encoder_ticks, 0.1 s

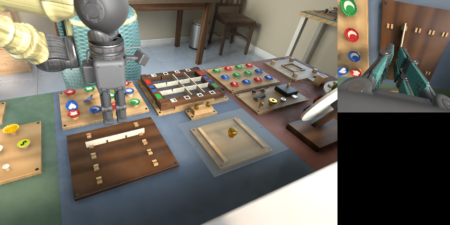R joints 139 34 62 105 -51 -85 -23, 650 -89 68, -1 0 -100, 99 -15 -1, 12. Torso joints 204. Camera 1049 -156 381, -70 37 -61, 41 91 7
3632,2433,2754,3239,1470,1086,1791,12,204

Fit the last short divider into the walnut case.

3618,2454,2759,3227,1448,1073,1688,12,204
